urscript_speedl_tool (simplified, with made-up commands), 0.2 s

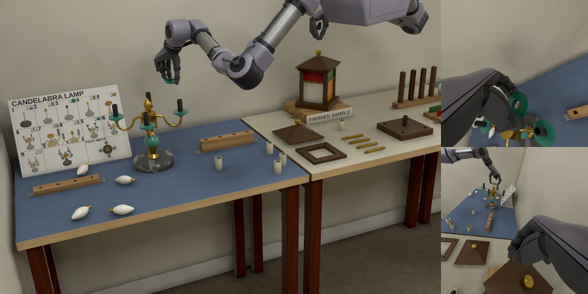R 403 455 2189, -5 94 -33, -100 -5 1, 0, tips 15 41 124, 21 52 125, 5 49 125, -12 41 60, -27 39 55. L -206 509 1824, 1 100 0, 56 0 -83, 51, tips 15 -14 124, 23 -80 125, 5 -79 125, -12 -42 56, -28 -39 51. Base. Camera 831, -2 40 92, 100 5 0

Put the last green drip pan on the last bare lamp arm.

right: speedl(in_tool([0.000, 0.000, 0.000, 0.00, 0.00, 0.00]), a=5)
right: rq_move(255)
right: set_thumb([0.000, 0.000, 0.000])
right: set_index([0.000, 0.000, 0.000])
right: set_middle([0.000, 0.000, 0.000])
right: set_ring([0.000, 0.000, 0.000])
right: set_little([0.000, 0.000, 0.000])
left: speedl(in_tool([-0.080, -0.203, -0.069, 0.04, 0.03, -0.41]), a=5)
left: rq_move(160)
left: set_thumb([0.000, 0.000, 0.000])
left: set_index([0.000, 0.000, 0.000])
left: set_middle([0.000, 0.000, 0.000])
left: set_ring([0.000, 0.000, 0.000])
left: set_little([0.000, 0.000, 0.000])
set_base([0.000, 0.000, 0.00])
